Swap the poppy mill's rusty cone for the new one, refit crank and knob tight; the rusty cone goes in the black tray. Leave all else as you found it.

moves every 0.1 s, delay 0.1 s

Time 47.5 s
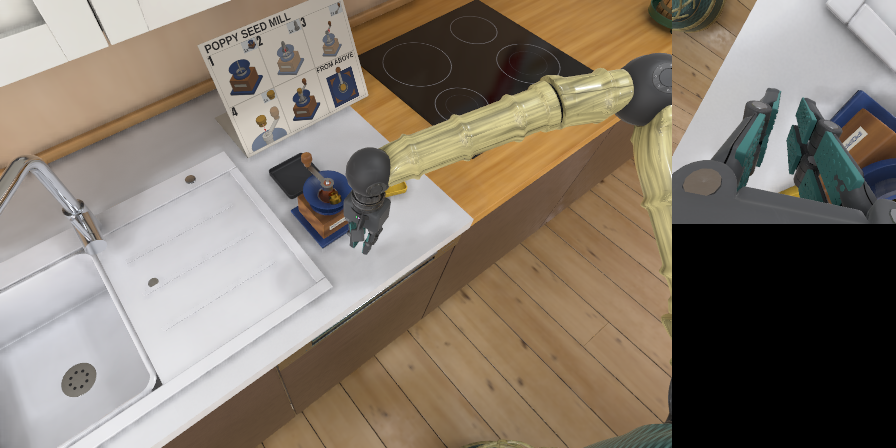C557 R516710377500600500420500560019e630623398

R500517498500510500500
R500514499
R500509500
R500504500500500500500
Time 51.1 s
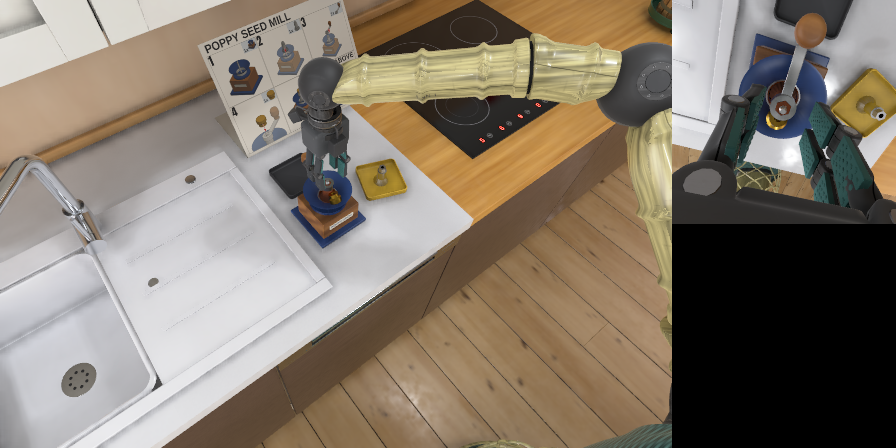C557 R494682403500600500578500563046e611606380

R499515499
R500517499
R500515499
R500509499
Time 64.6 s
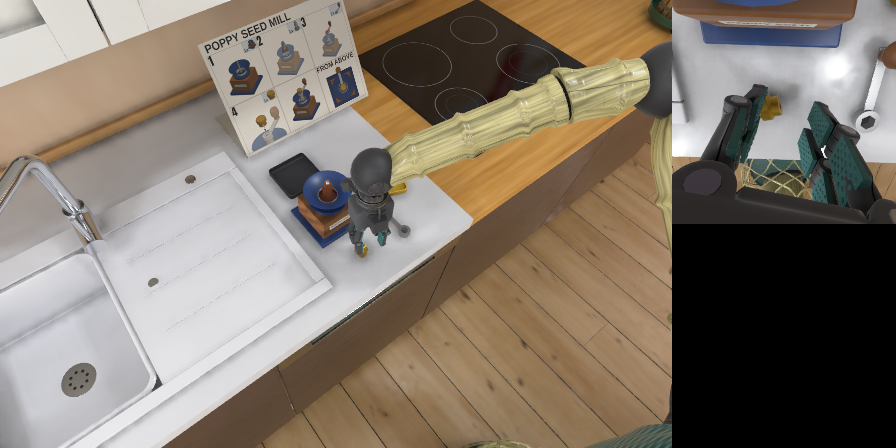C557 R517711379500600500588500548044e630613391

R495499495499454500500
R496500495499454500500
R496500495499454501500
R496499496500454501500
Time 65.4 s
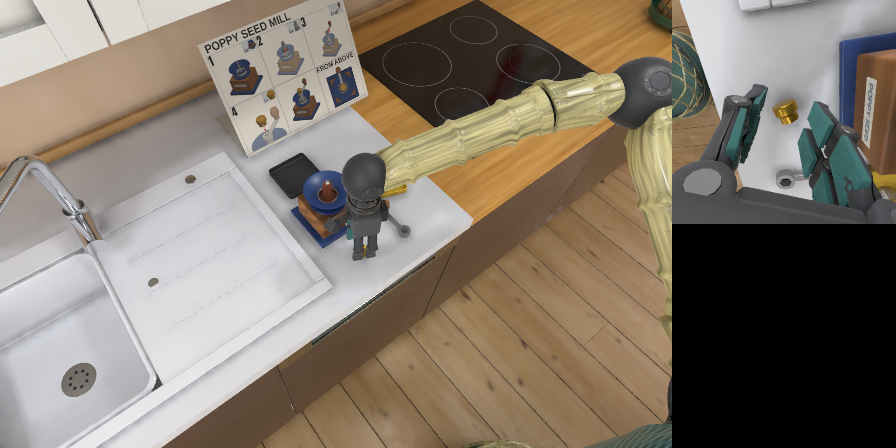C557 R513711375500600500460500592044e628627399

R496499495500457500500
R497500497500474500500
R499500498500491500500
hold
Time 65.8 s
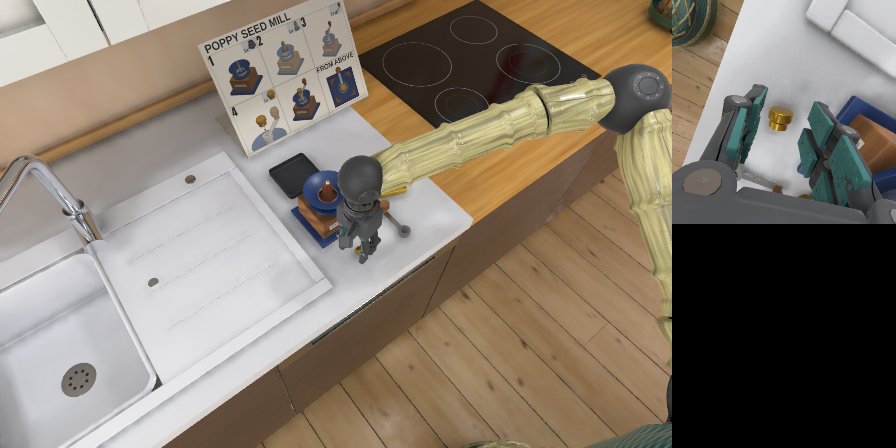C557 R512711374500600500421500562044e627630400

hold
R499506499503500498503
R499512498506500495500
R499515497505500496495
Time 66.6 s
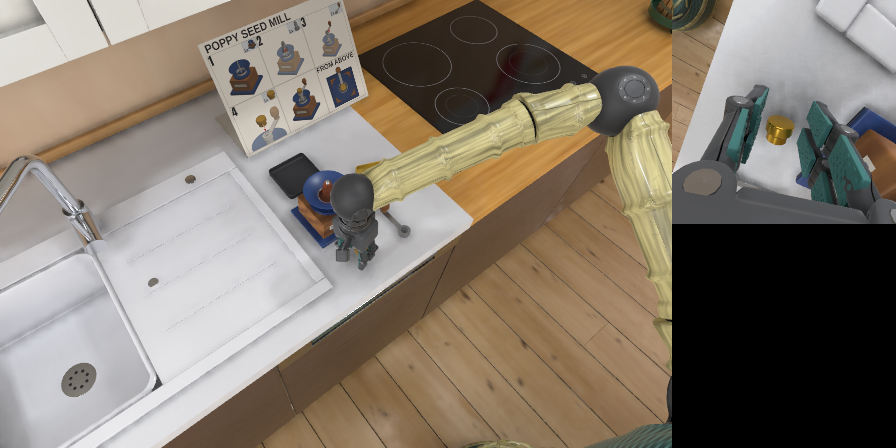C557 R511718373505600507421500561042e621630399

hold
hold
R500500499500500500460
R500500499500500500460
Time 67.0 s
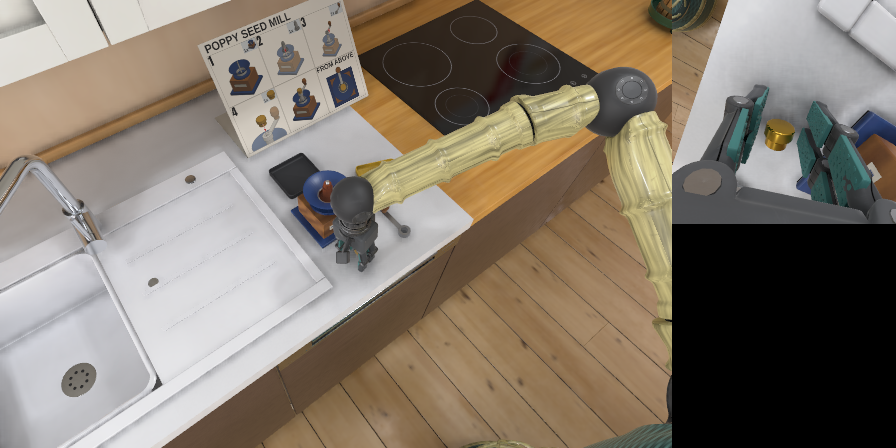C557 R511719373505600507421500561042e621630399

R500500500500500500460
R500499500
hold
hold
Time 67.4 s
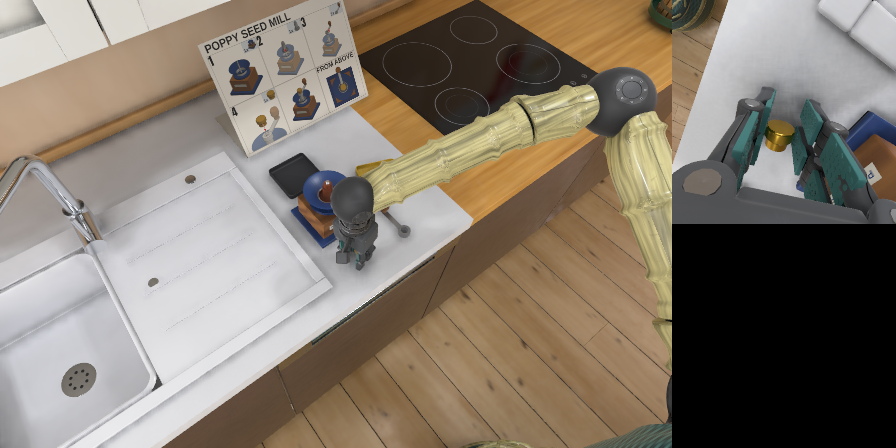C557 R511719373505600507421500561028e621630399

hold
hold
hold
R500499499
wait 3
R500495500
R500490500
R499485499
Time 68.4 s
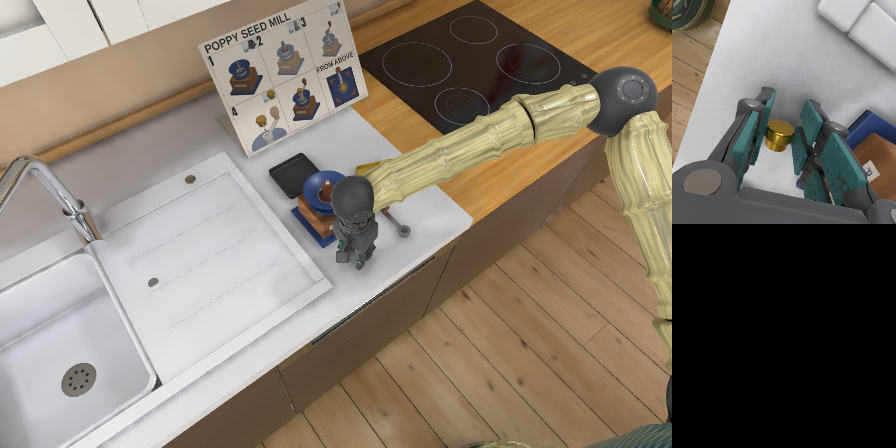C557 R511717373505600507421500561028e621630398

R499483499
R500488499
R500495500
hold
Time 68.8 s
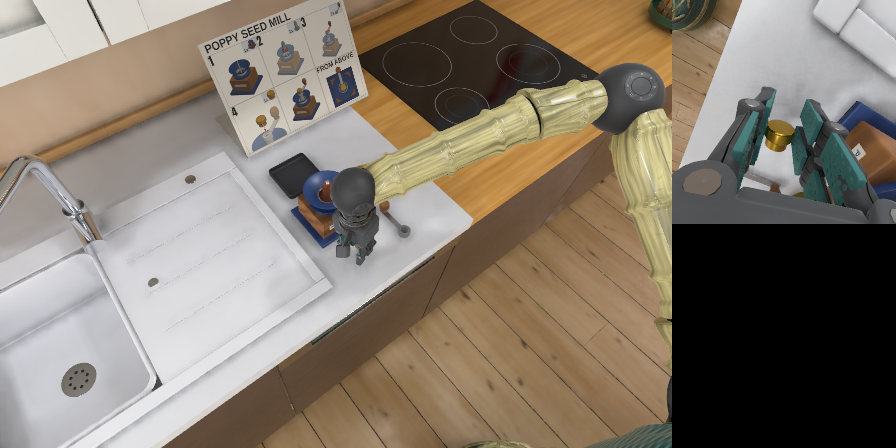C557 R511713373505600507421500561028e622628398

hold
hold
hold
R502499500506514509500
R503499500513528518500
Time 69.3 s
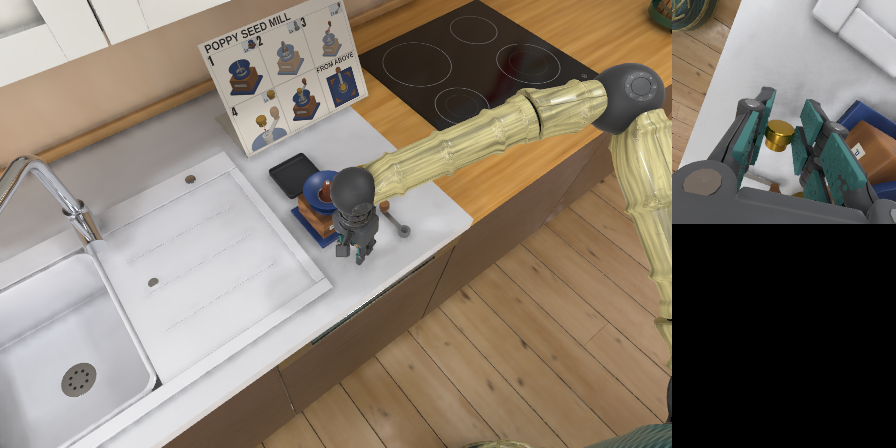C557 R511713373504600508423498563028e624626398

R505496499514532523500e524483497
R504496499512530524500
R503498501509528525500
R503498501507526527500e519502505
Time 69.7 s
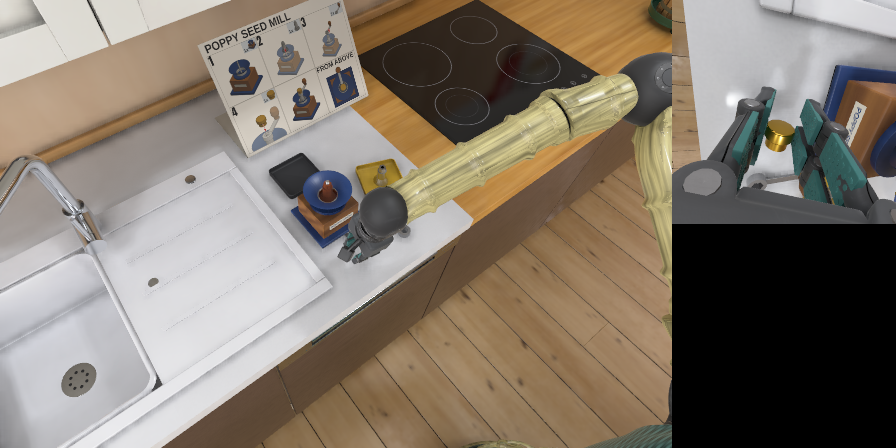C557 R513712374479593530465465587028e633620396

R504497499506525528500
R504497500505524530500e514513509
R503497500504522532500e511518511
R504497500503521534500
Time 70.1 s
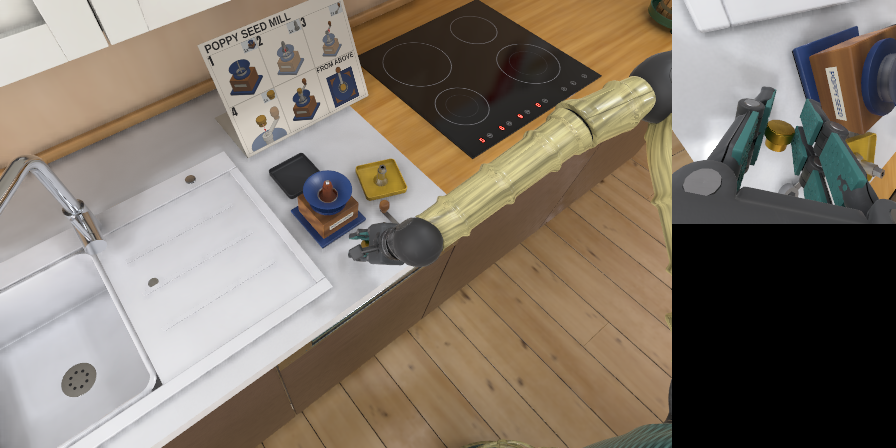C557 R514711374457576548516454587028e639625400

R504498500502520536500
R504498500501517538500
R503499500500515538500e498542517
R503502501499512536500
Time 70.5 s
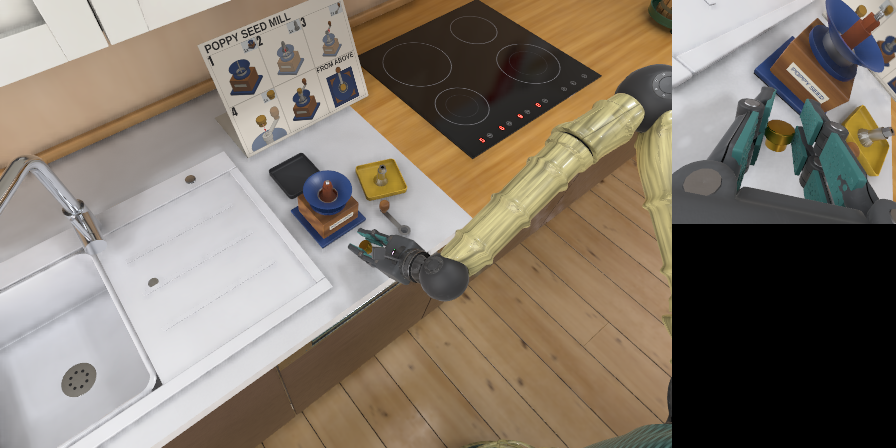C557 R516710374438547563559475576028e639639406

R502507500499509531500
R502512499500505518500
R501514500
R500512501501500501500
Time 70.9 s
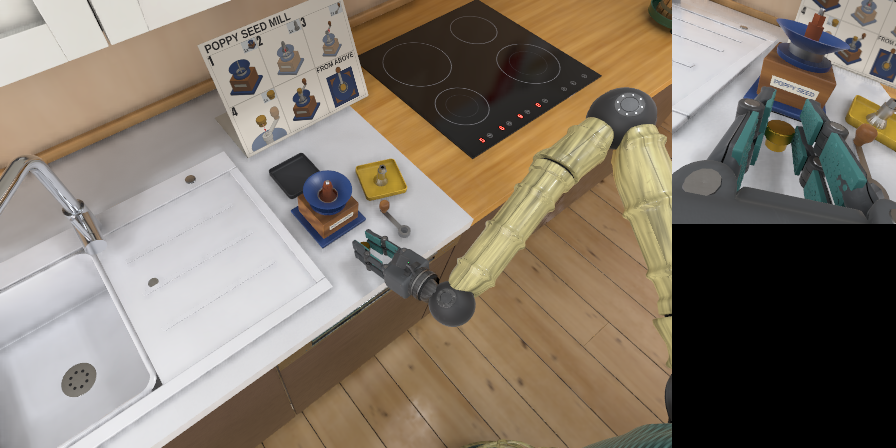C557 R517713374433525570572500570028e637650409

R500510500
hold
hold
hold
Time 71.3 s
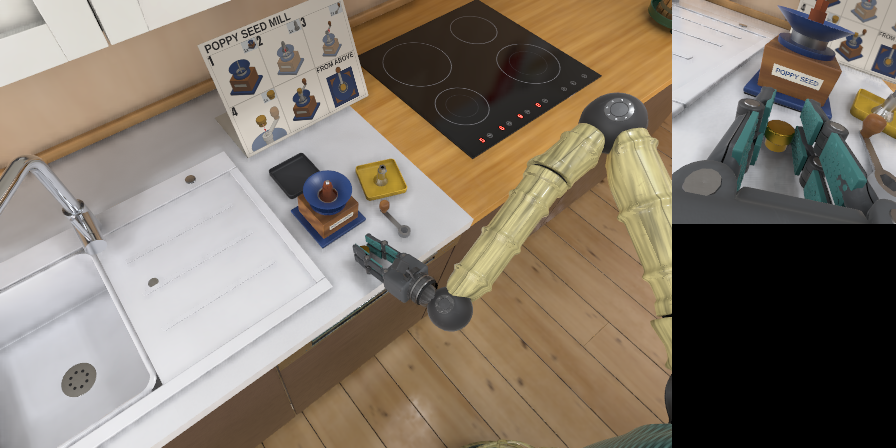C557 R517717374432524570572500570028e635653410

R500501500
R500502500500500500518
hold
hold
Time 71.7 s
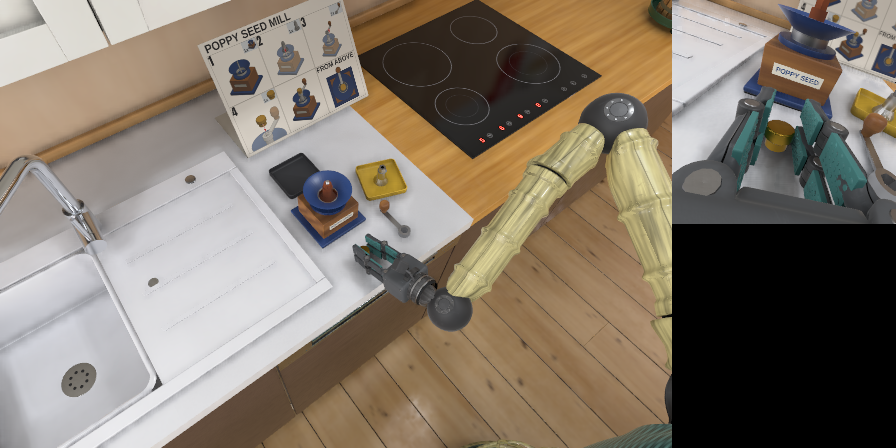C557 R517717374432524570572500570040e635653410

hold
hold
hold
R501490497
R502480497499500499505
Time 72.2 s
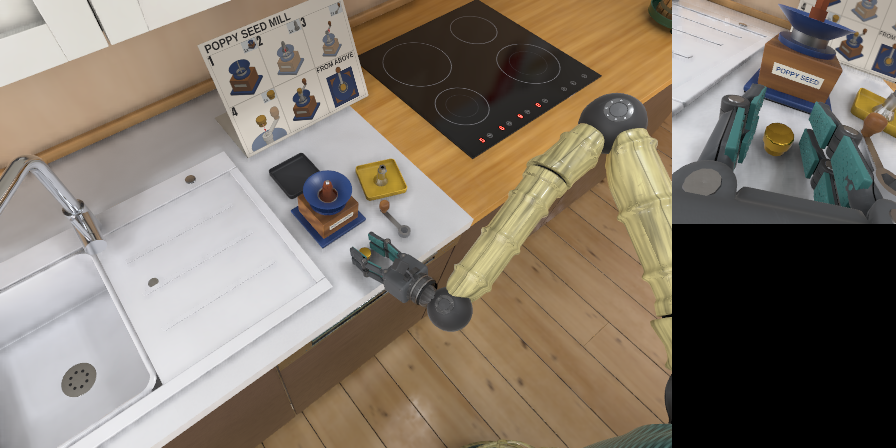C557 R517717374432524570572500570046e636653410

R499471502496499496500
R494468510493497493500
R486464519490496490500
R481464526489495488500
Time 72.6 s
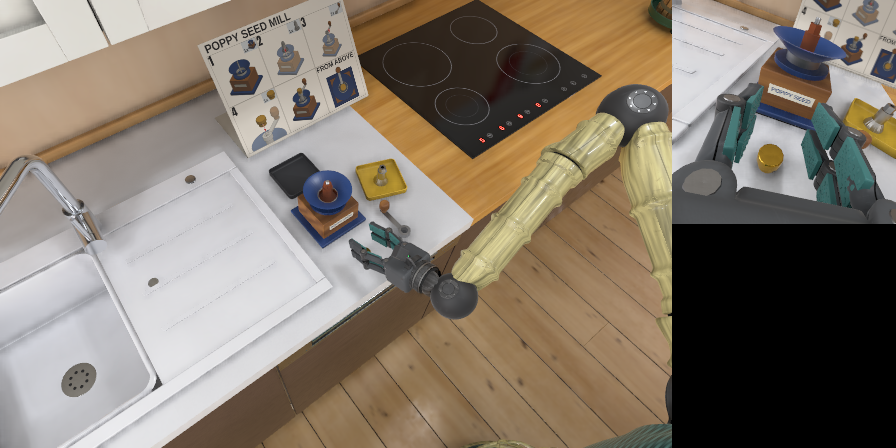C557 R516705377433534566570500571051e645643408

R478464529488494487500
R478466531488494487500
R477468532489494487500
R478472530490495488500
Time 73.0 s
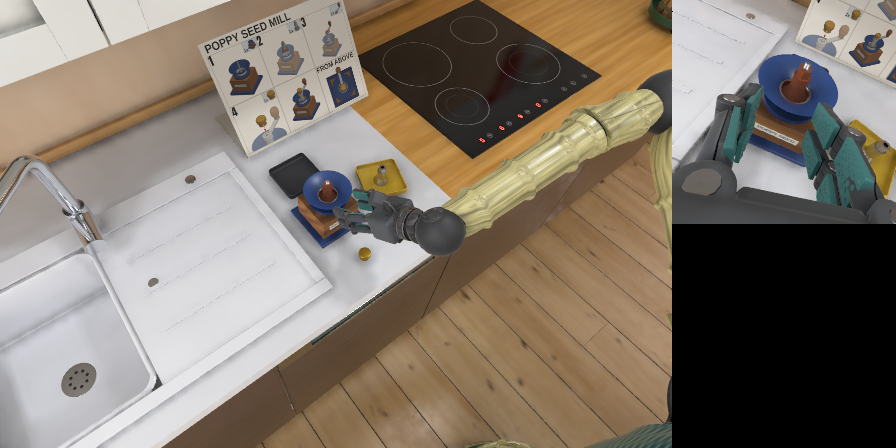C557 R506689390437557553564500577051e652633405

R482481524492496491500
R487491516495497494500
R494497509497498497500
R498499503
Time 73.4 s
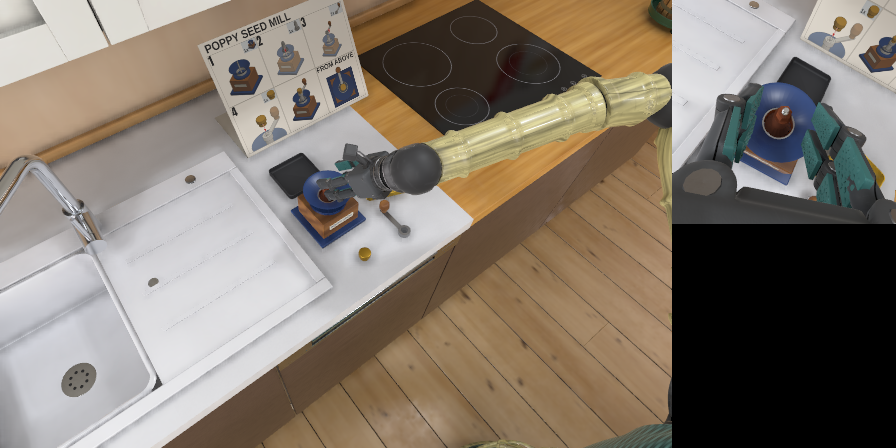C557 R499682399442569543559500580051e649630403

hold
hold
hold
hold
R500501500
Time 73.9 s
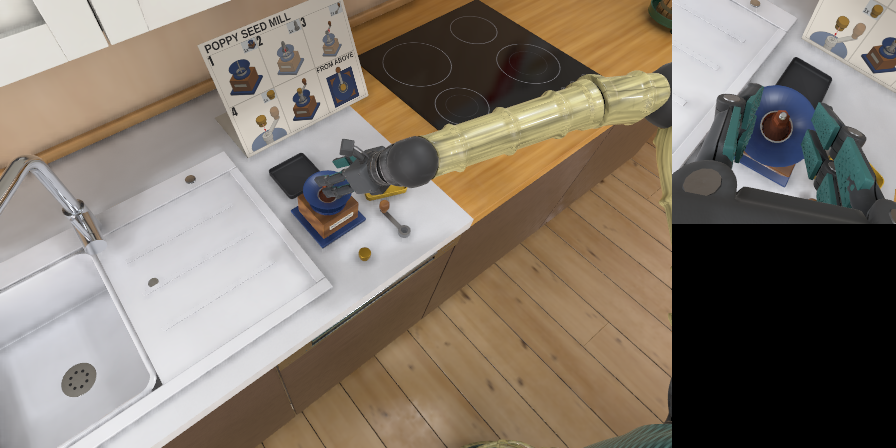C557 R499682399442569542559501581051e649630403

hold
hold
hold
R497505502500500500483
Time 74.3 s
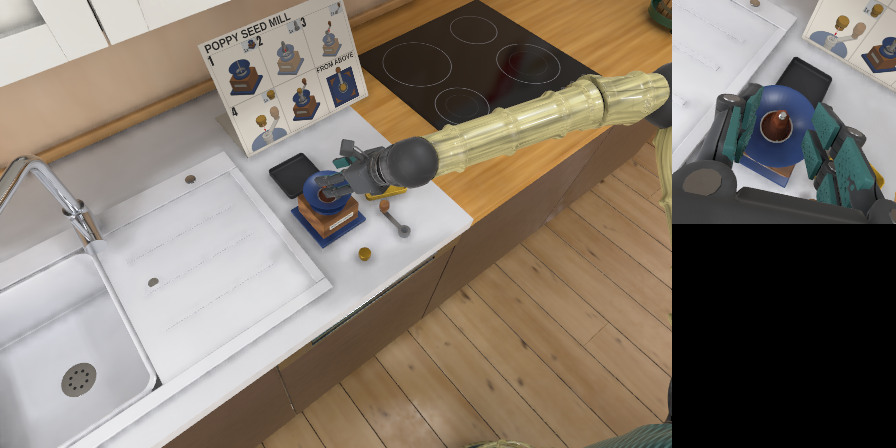C557 R499682400442569542559501581051e649630403

R494512505
R490518507
R488519507
R490516506501500500500
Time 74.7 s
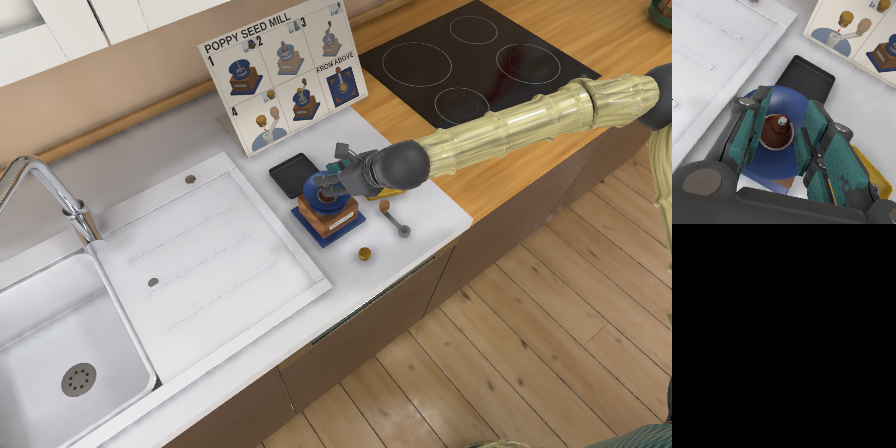C557 R495689402442570542559501581034e645632404

R493511504
R497505502
R499501500500500500500
hold
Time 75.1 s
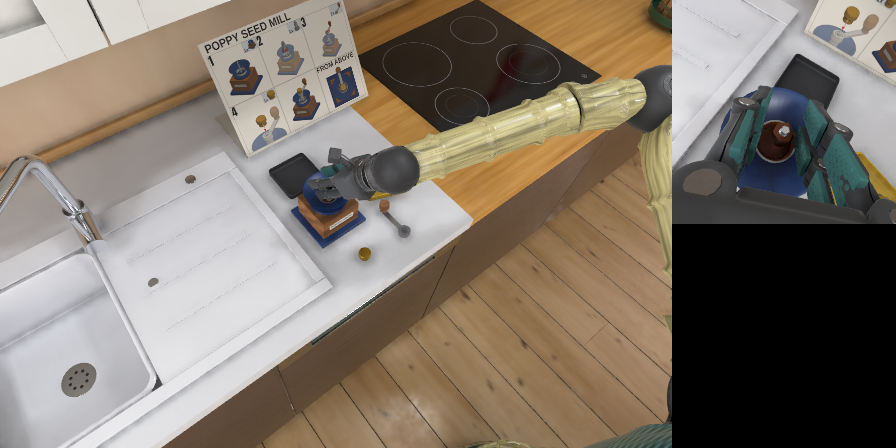C557 R493692404442569543559500581034e643633404

R500499499500500500465
hold
hold
hold
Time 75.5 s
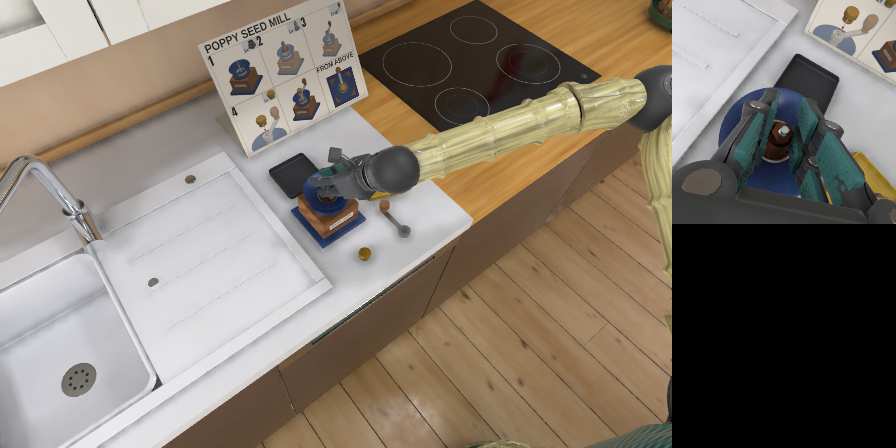C557 R494692404442569543559500580021e643633404

hold
hold
R499495499
R499490499e501500500
R500482499
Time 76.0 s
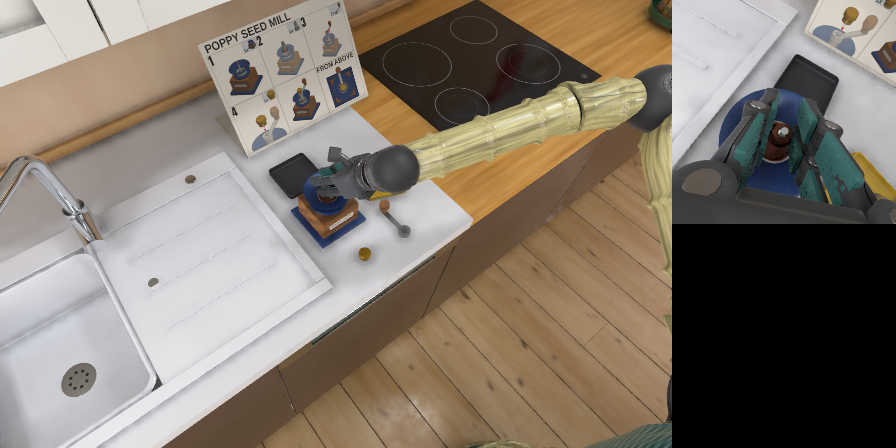C557 R493690404442570543559500581021e643633404

R500477499
R500473499
R500472499
R499475499
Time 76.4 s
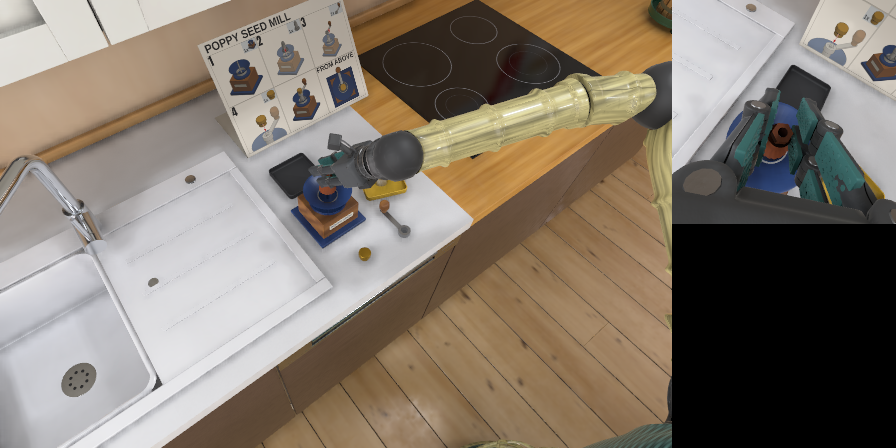C557 R494680404442569543559500581021e645629403

R499481499
R499489499
R500496500
hold
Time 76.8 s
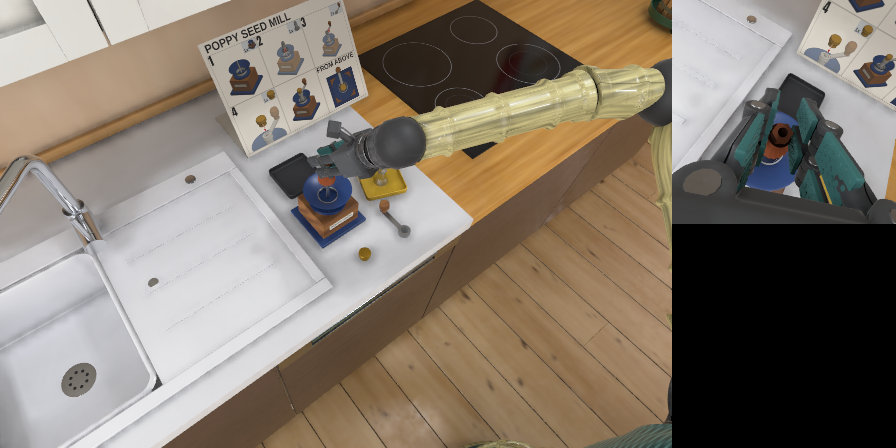C557 R493675404442570543559500581021e645627402

hold
R494495507500496500500
R488493516500490500500
R481502526500486500500
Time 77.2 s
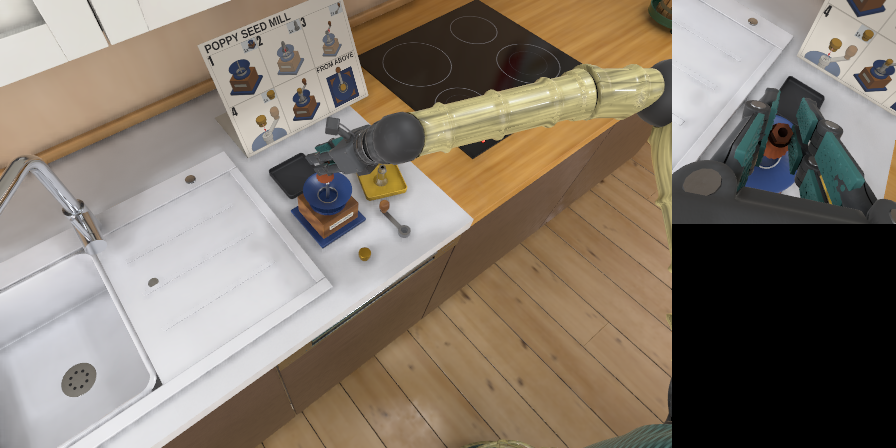C557 R491673407440570539554500584021e645628402

R476514533500483500500
R474523535500481501500
R475526534500481501500e488535512
R478529532500481501500
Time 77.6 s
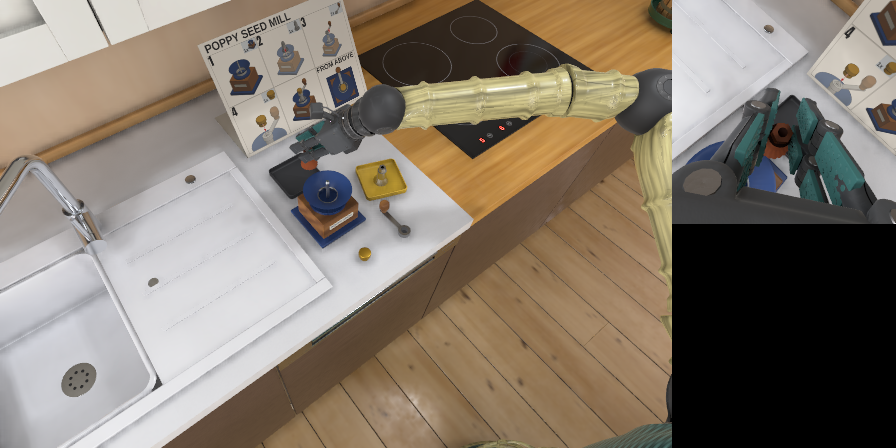C557 R480682422432570521530500596021e640640406

R479532530500481501500
R480536527500482501500
R483537523500483501500
R488534515500485501500
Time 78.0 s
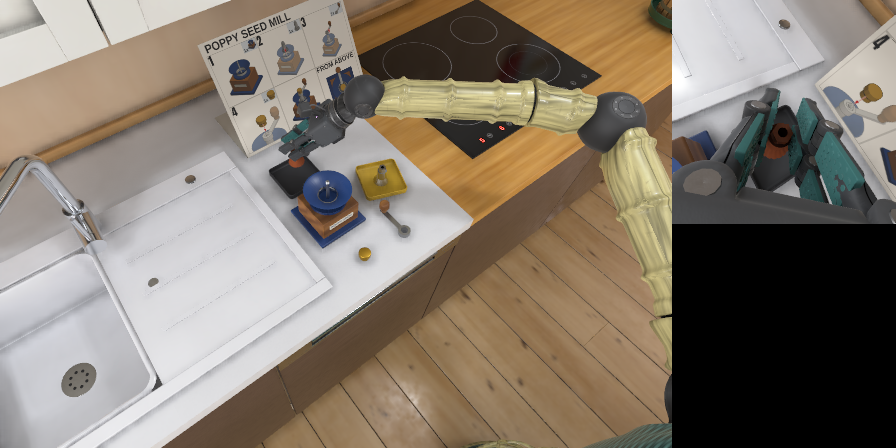C557 R472697434429570502503500600021e631657410

R494530508500488501500
R498524503500493501500
R499519500500497500500
R500515499
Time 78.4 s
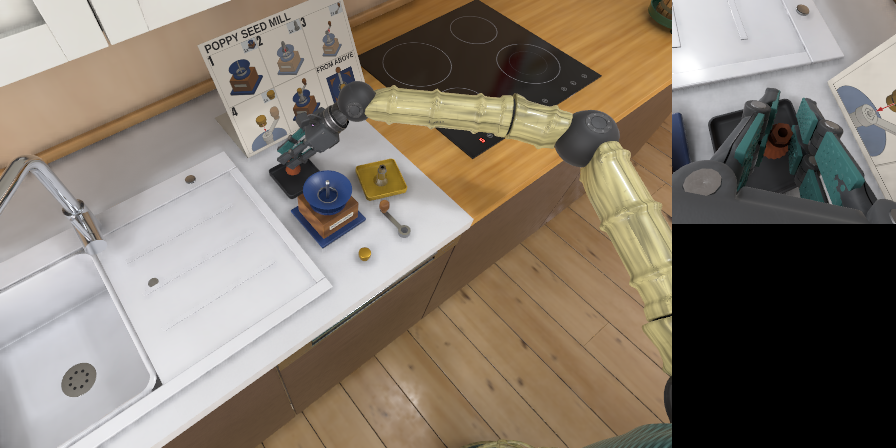C557 R470708437428569493491500600021e628666411

R500512499
R500506499
hold
hold
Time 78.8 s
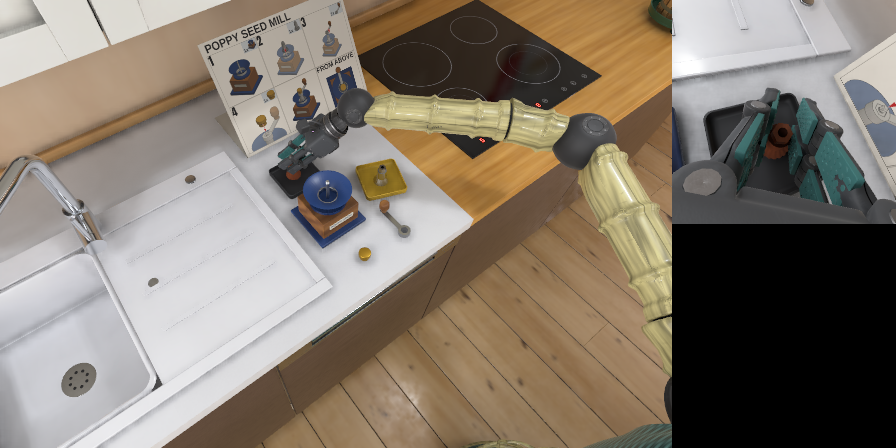C557 R470711436428569494491500600021e628667411

R500501499500500500525
hold
R500501500
hold
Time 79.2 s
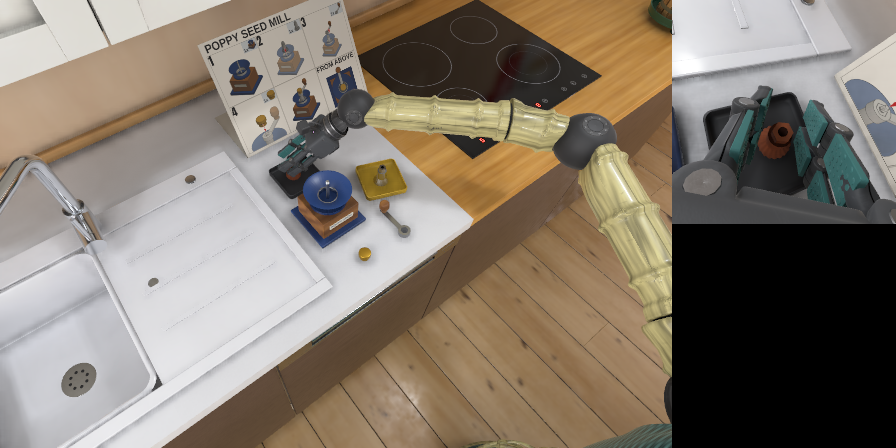C557 R470712436428569494491500600045e628667411

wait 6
R500499499
hold
R500499499
hold
hold
R506490500
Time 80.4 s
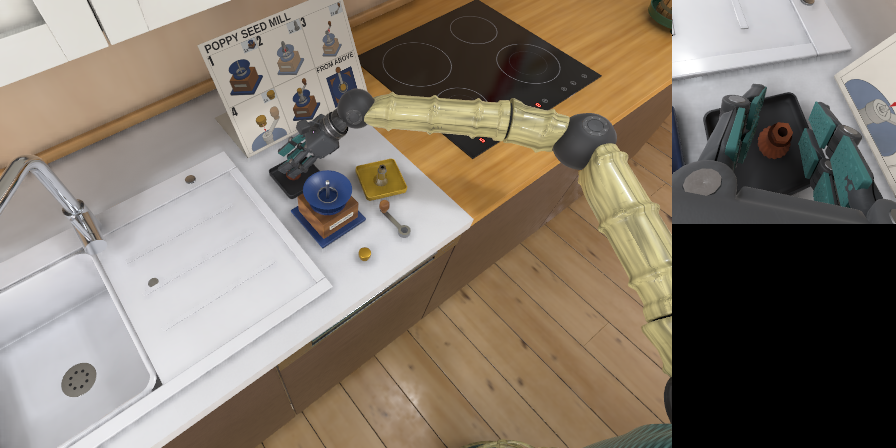C557 R470711436428569494491500600046e628667411

R511480500500500500506
R513476500
R514479499500503500500
R524478498500511499500
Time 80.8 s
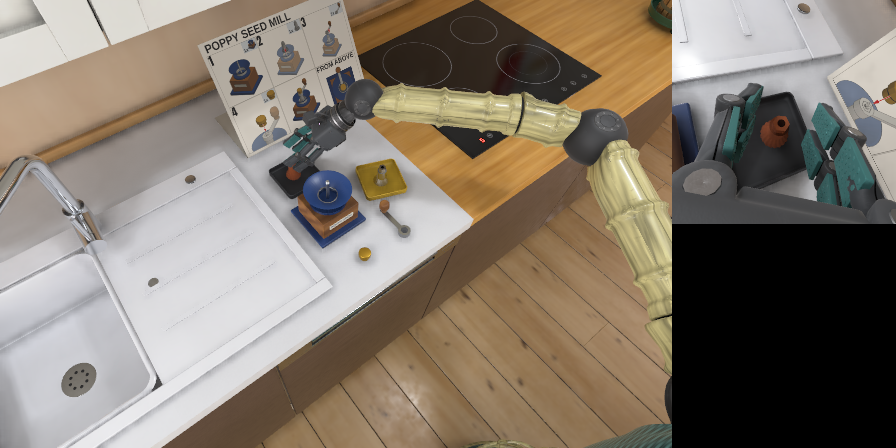C557 R475703437428569495493500600052e634663412

R537478495500519499500
R546481492500522499500
R549490491500523499500e546477497
R549497491500524498500
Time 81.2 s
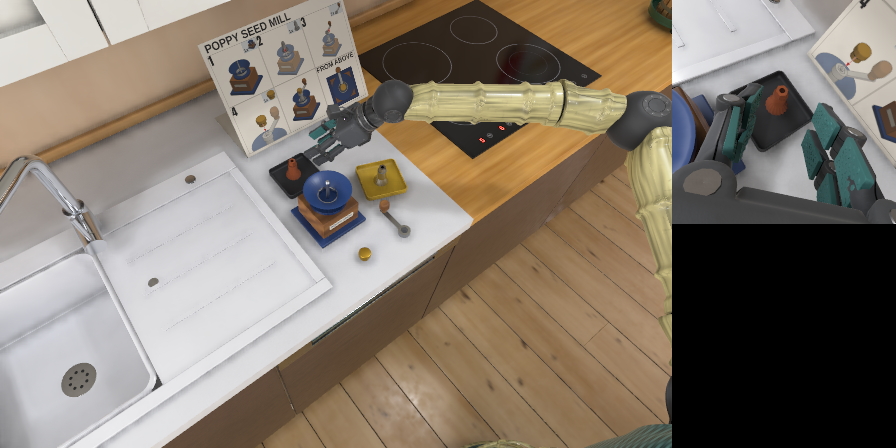C557 R494695434430570517524500597052e654651411

R550500491499523498500
R550501490499523499500
R549503490500523499500
R547506491500523498500
